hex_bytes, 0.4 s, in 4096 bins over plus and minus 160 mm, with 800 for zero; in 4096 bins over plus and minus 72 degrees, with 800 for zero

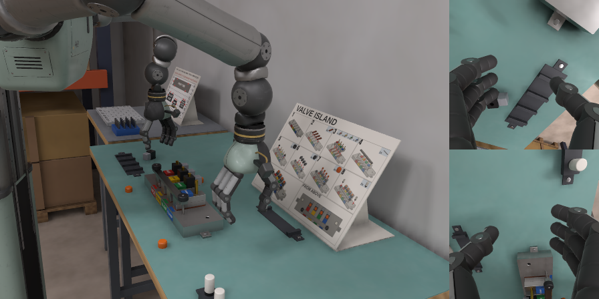R 56 378 750, 0 100 0, -92 0 -40, 64, tips 0 -41 145, 23 40 146, 0 40 147, -23 40 146. L -212 431 1321, 0 100 0, -64 0 -77, 64, tips 0 41 145, 23 -40 146, 0 -40 147, -23 -40 146. Base. Camera 534, 1 32 95, 100 -4 0

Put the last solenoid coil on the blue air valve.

7FC8037FD8008008007D680080080080080080080080080080080080037F6278CA8008037217D1800800800800800800800800800800800800800800800
